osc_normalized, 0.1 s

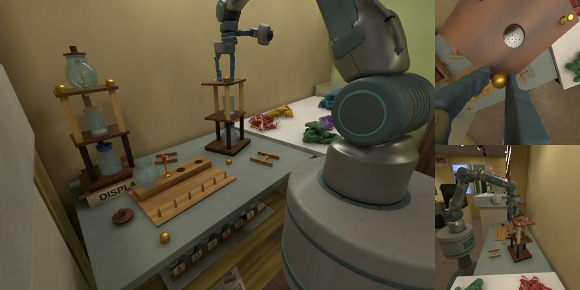R 612 77 357, -1 1 -100, -38 -93 0, 33. Base. Camera -227 411 453, 87 -27 -41, -32 -95 -6

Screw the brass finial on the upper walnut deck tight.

[0.012, 0.009, -0.002, 0.003, 0.005, 0.166, 0.53, 0.000, 0.000, 0.000]
